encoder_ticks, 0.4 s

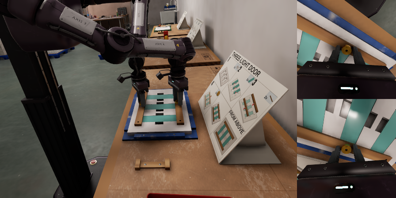R joints 54 -7 -56 36 -75 -49 91, 524 33 46, -1 0 -100, -40 92 0, 37. L joints 90 7 -132 102 -48 -9 -154, 347 37 46, 0 0 -100, -41 91 0, 37. Torso joints 806. Base. Camera 465 -772 489, -9 88 -46, 99 5 -9
2657,1969,1413,2460,1195,1486,3084,37,3066,2133,541,3210,1501,1950,292,37,806,0,0,2048

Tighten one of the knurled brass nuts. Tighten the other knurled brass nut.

2691,1975,1318,2460,1193,1578,2713,37,3004,2182,617,3201,1430,1900,660,37,806,0,0,2048
